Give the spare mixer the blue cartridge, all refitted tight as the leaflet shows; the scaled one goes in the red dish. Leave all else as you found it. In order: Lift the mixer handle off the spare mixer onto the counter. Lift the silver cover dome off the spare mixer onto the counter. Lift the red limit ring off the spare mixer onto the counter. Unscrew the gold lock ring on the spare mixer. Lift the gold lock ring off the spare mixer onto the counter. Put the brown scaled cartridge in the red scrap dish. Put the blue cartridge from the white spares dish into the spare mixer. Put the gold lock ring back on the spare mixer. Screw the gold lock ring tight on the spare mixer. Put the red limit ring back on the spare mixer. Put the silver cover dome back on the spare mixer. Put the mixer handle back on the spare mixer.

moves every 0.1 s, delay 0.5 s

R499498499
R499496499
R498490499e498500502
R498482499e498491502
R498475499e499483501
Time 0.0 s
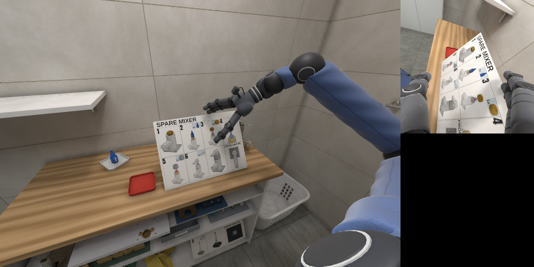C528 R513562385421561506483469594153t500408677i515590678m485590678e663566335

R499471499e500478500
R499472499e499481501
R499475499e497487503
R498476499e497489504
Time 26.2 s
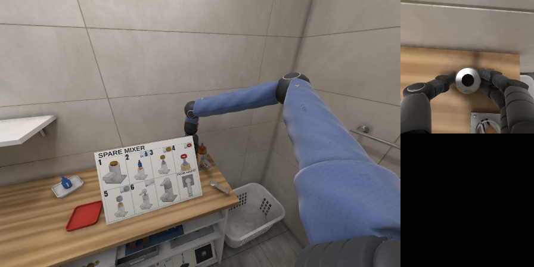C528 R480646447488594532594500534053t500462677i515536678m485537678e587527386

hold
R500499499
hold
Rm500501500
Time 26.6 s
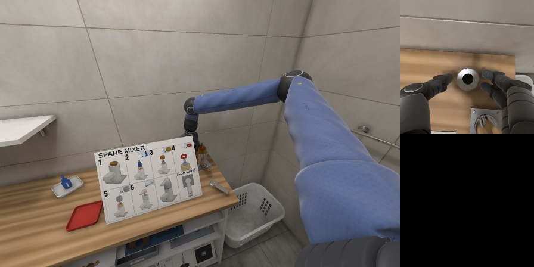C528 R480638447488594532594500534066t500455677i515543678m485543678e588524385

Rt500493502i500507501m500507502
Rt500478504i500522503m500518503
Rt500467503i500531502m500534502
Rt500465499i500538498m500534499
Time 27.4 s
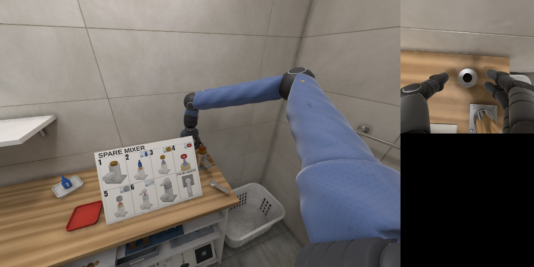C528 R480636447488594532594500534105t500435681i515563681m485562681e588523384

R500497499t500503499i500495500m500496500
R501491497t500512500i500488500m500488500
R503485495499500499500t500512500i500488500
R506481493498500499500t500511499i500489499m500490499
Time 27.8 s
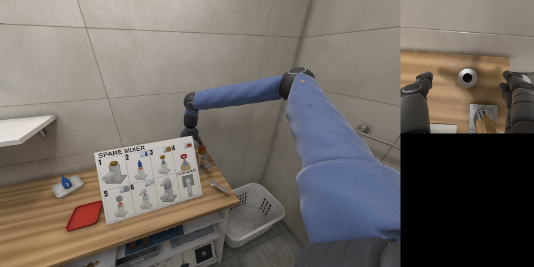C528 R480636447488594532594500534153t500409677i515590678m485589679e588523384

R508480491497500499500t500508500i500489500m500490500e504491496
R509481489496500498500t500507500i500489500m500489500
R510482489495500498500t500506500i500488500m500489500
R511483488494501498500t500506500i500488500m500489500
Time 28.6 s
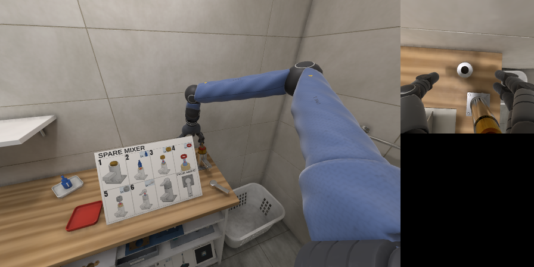C528 R485626442490596528594500534120t500427677i515569678m485569678e591518382

R512486487493500497500t500509500i500488491m500488494e499486495
R513486486493501497500t500509500i500487485m500488489e498481493
R513486486493501497500t500509500i500489486m500487484e500485494
R513488486494500498500t500510496i500496492m500490487e503491495
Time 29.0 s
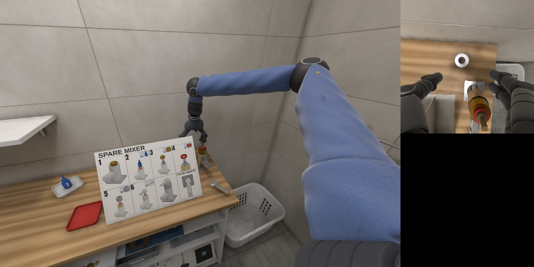C528 R491619437493598518594500533095t500436677i515552678m485555678e594514380

R513490486495500498500t500512490i500497496m500497493e503490494
R514492486496500498500t500512486m500498498e502487493
R512494487496500498500t500512486e503491495
R508500489t500506497i500499499m500497499e503499499
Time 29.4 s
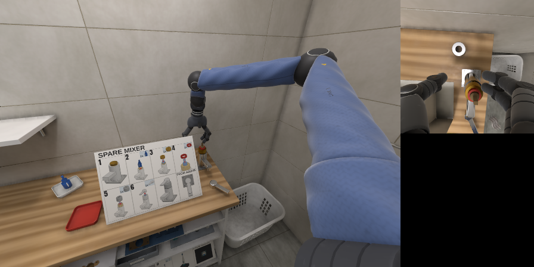C528 R496613431497600508595500532068t500447677i515535664m485538668e595507377

R505506493498500499500t500497503m500500499
R503509497t500499499
R501509499t500502496m500501500
R500506498t500503498i500498500m500498500
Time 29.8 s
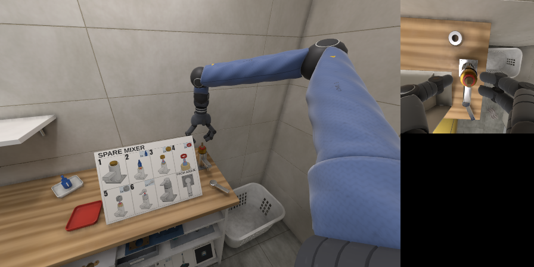C528 R502610425499600502595500532048t500463663i515533660m485533661e597502374

R499503498t500501498i500500501m500500501
Rt500500499i500499500m500499500
Rt500503496i500498499m500498499
Rt500501499i500501500m500501500
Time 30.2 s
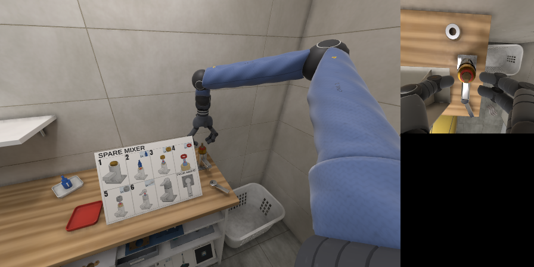C528 R504614424500600500595500532047t500464661i515532660m485533660e598504374

hold
R500499499
R500503499
R499508498t500502500
R499509498t500504499i500498500m500498500
R499507499t500503500i500497500m500497500
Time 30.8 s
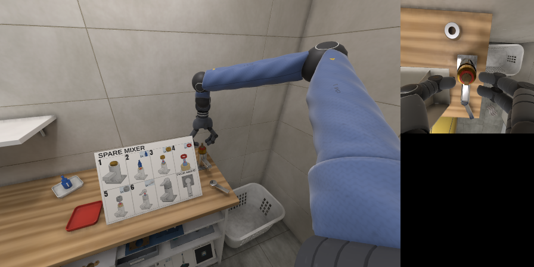C528 R504615424500600500595500532043t500466659i515532660m485532660e598504374

R500504499t500502499i500499499m500498499
Ri500498500m500498500
R500499498t500501500
Rt500502500i500497500m500497500
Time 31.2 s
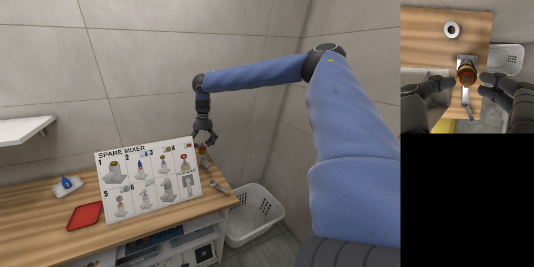C528 R504618424500600500595500532044t500467659i515532660m485532660e597505375

Rt500504500i500495500m500495500
Rt500504500
Ri500495500m500495500
Rt500503500i500495500m500495500
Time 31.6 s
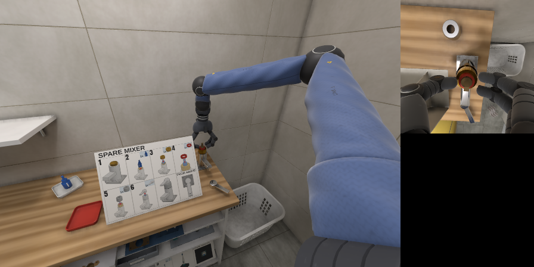C528 R504620424500600500595500532038t500469658i515530660m485530660e597507375

Ri500495500m500495500
Rt500503500i500495500m500495500
Rt500498500i500495500m500495500
Ri500499500m500501500
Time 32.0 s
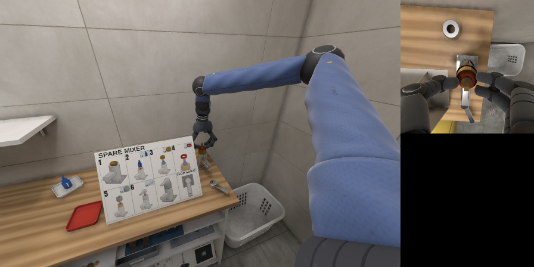C528 R504620424500600500595500532029t500473658i515525660m485525660e598507375

Rt500502499m500499499
Rt500505498i500499499m500499499
R499496499t500505499i500498499m500497499
R500492499
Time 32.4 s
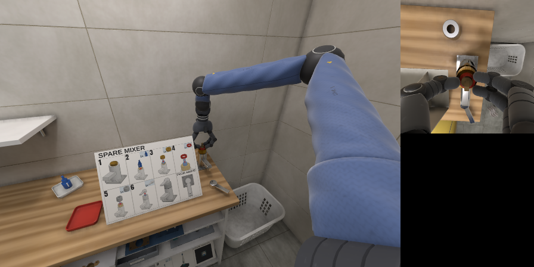C528 R504620424500600500595500532024t500474659i515520660m485521660e598507375

R500488498
R500485498
R499479498
R496474498e495488496
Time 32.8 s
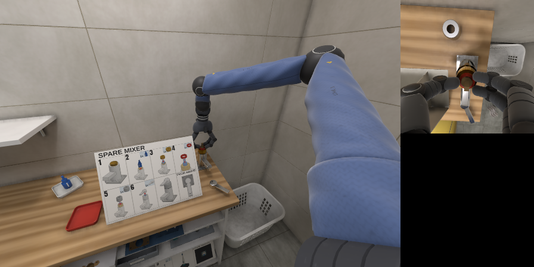C528 R504620424500600500595500532024t500475658i515520660m485521660e597507375

R483478496e483487500
R467487494e471491507
R454502493e461497513
R450515492e457503515
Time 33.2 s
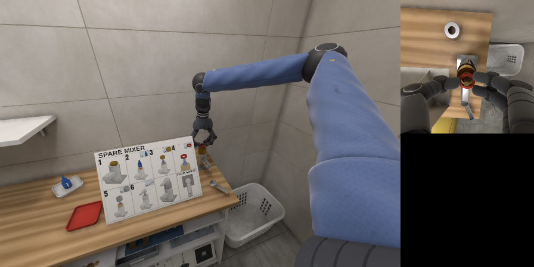C528 R504614424500600500595500532023t500475659i515520660m485521660e598504374

R451523492
R453525492
R454526492500499501500
R454528492
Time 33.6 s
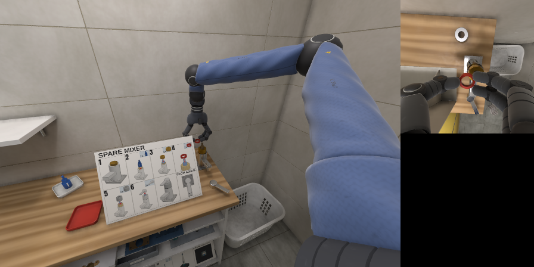C528 R494608423500600500595500532023t500475659i515520660m485521660e591500375

R455531492
R456532493e458519511
R459534493e460519509
R462536493
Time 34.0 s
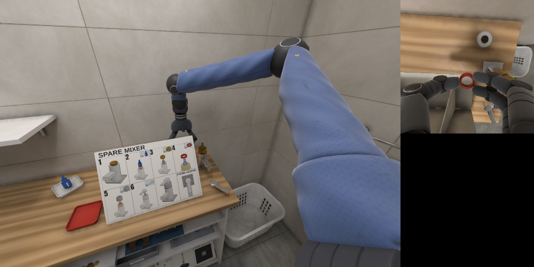C528 R471620419501600500594499533023t500475659i515519660m485521660e568503382

R471536494
R480532497
R491525498
R497517498
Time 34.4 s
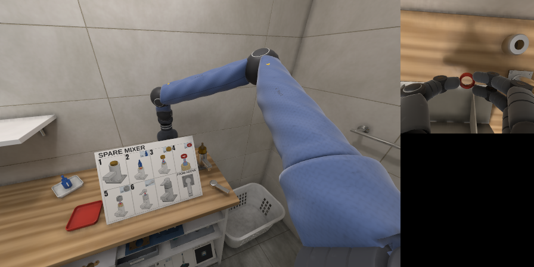C528 R452634417501600499594499533023t500475659i515519660m485521660e549510386

R500510499
R500506499
R500503499
R500501499
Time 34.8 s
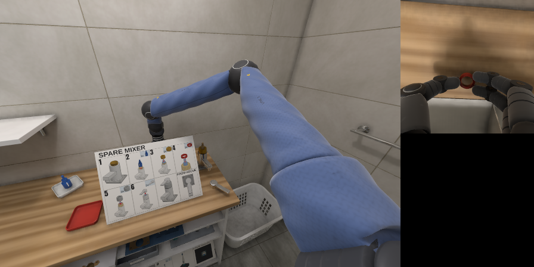C528 R443648415501600499594500533023t500475659i515519660m485521660e540517388

hold
hold
Rt500502499i500499500m500498499
R500498499t500500501i500499500m500499500
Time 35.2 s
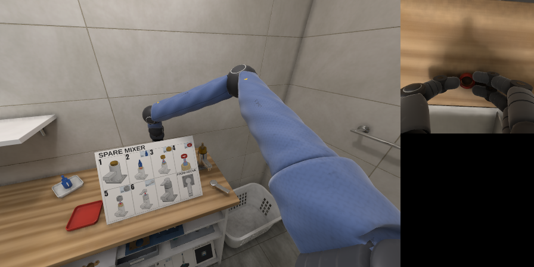C528 R443653415500600500594500533023t500475659i515520660m485521660e539521390

Rt500498500i500502500m500502500
R500496498t500497500i500503500m500503500
R500490498t500495500i500505500m500505500
R499483499t500491501i500512500m500511500
R500476499t500494500m500509500
R500473498
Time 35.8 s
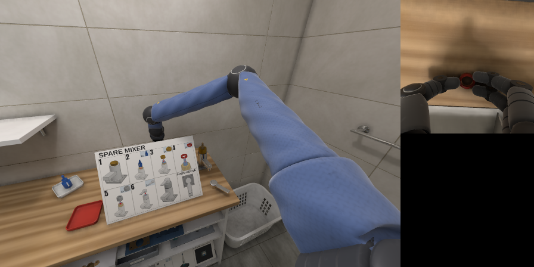C528 R443652415500600500594500533024t500474659i515519660m485521660e540521390

R500481499
hold
hold
hold
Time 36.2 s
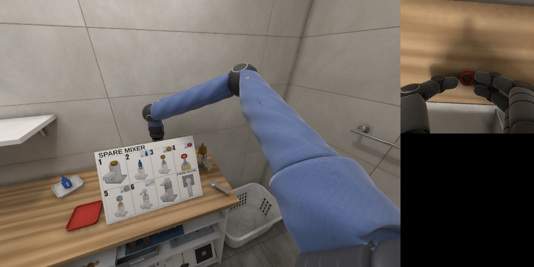C528 R443648415500600500594500533038t500468659i515527660m485528661e541518389

hold
Rt500494506i500507506m500507506
Rt500479516i500525516m500525516
Rt500457519i500545518m500545518
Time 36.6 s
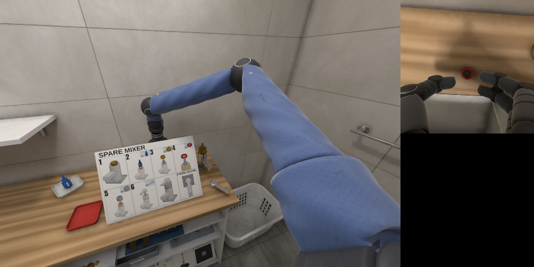C528 R443642415500600500594500533045t500466659i515533660m485532661e541515388

Rt500455512i500549511m500549511
Rm500533502
Rt500481498m500515499
Rt500491498i500504499m500504499
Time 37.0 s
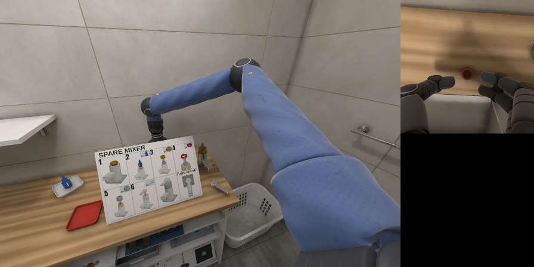C528 R443642415500600500594500533060t500459666i515541667m485541668e541516388

hold
R502497500500503500500t500504500i500496500m500496500e499499500
R514490509500518500500t500512500i500488500m500488500
R527483518500534500500i500488500
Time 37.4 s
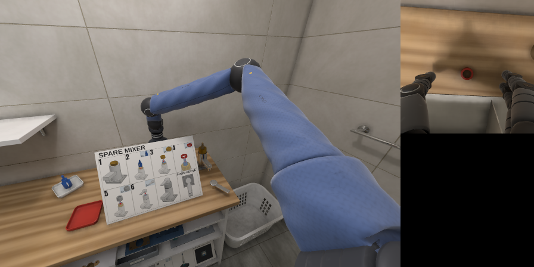C528 R443642415500600500594500533153t500413678i515590678m485589679e541516388

R536482522500545500500t500510499i500489499m500490499
R537483521500550500500t500507499i500489499m500490499
R537484518500550500500t500506500i500489500m500489500e532507500
R536483516500550500500t500506500i500488500m500488500e531505499
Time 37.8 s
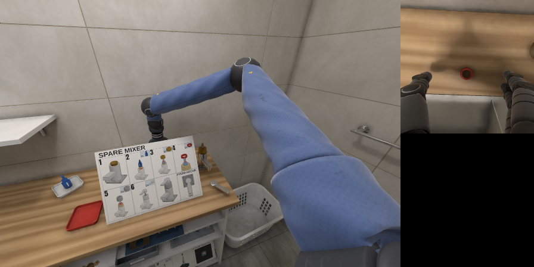C528 R446641417500600500598500522149t500414677i515585679m485585679e544515388

R535482513500551500500t500507500i500487500m500488500e530505498
R534482510500551500500t500507500i500488500m500488500e528505498
R532482507500549500500t500508500i500488500m500488500e526505497
R531480504500549499500t500508500i500488500m500488500e523498495
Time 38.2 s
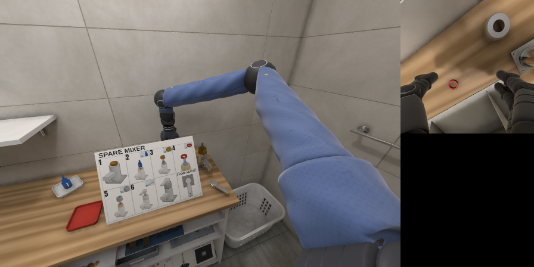C528 R461634426500600500588500452123t500425677i515570678m485571678e559517388

R530479501499548499500t500509500i500488500m500488500e521489492
R529478499499547500500t500509500i500489500m500488500e523491492
R529477496500547500500t500510500i500495500m500495500e526499493
R530477494500549500500t500509500i500495500m500495500e527501492
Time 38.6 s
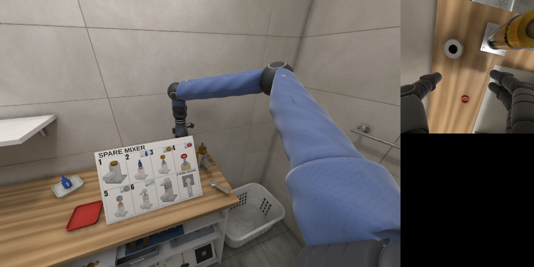C528 R476627432499600500531501405100t500433677i515556678m485557678e573519387

R529475490499549500500t500510500m500497500e526495490
R528474486499548500500t500506500i500499500m500499500e524487487
R524477484499544500500t500502500i500497500m500496500e520478484
R519483483499539500500t500505500i500499500m500499500e514473483
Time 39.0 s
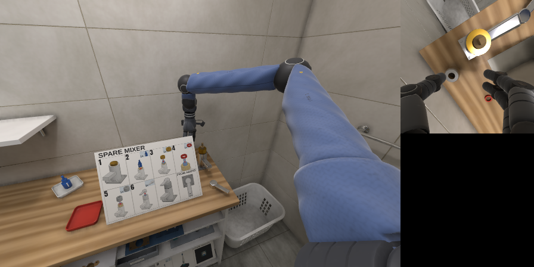C528 R489618432500600500460500408077t500444677i515543678m485544678e585515383

R512494487499534499500t500502500i500498500m500498500e506474486
R505508493500530499500t500506499i500497499m500496499e499484493
R501516498500524500500t500501500i500499500m500499500e497498500
R500516499499515500500t500502500i500501500m500501500
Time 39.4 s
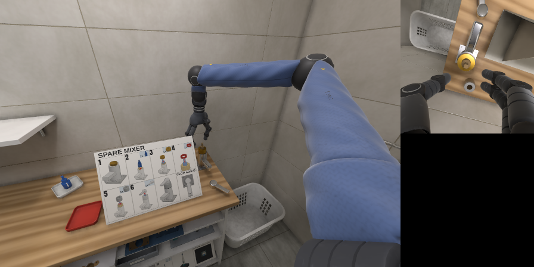C528 R501608427499600500410499457066t500453677i515541678m485542678e597509377

R500513499500507500500
R500508498
R500504498
R499502499
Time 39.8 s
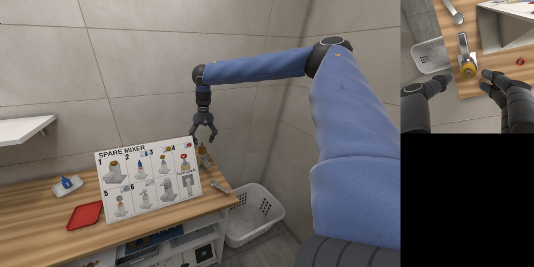C528 R504610424500600500400500502059t500457677i515538678m485538678e598502373

R499501499
hold
hold
hold
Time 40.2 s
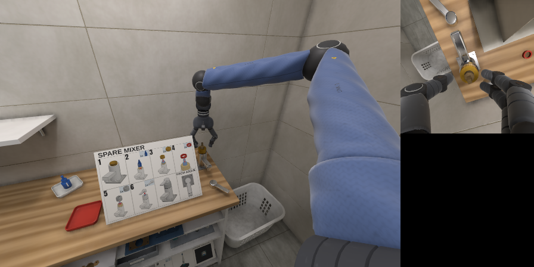C528 R505615424500600500400500508060t500458677i515540678m485540678e598504374

R497505498500500501500t500501500m500499500
R495511497
R496513498
R498510499t500501500
R500506498
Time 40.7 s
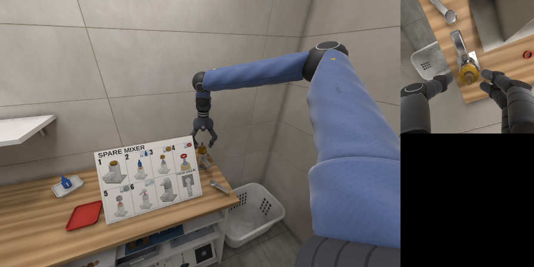C528 R504615424500600500400500508060t500458677i515540678m485540678e598504374

R500502498500500500500
hold
hold
Rt500505500i500496500m500496500
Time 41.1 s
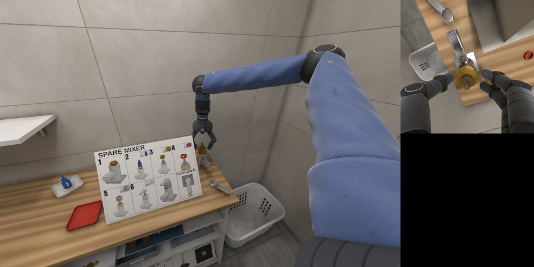C528 R503620424500600500400500508059t500458677i515540678m485540678e597507376

Rt500512500i500488500m500488500
Rt500513500m500488500
Rt500508500i500488500m500488500
Rt500504499i500501500m500500499
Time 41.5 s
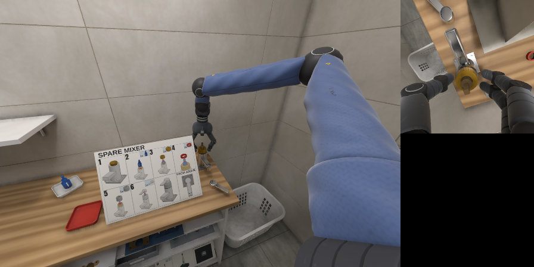C528 R503622423500600500400500508059t500459677i515540678m485539678e597508376

Rt500513495i500495498m500494497
R499499499t500524491i500488495m500487495
Rt500528489i500483494m500483494
R498498499500496500500m500483495e499498500
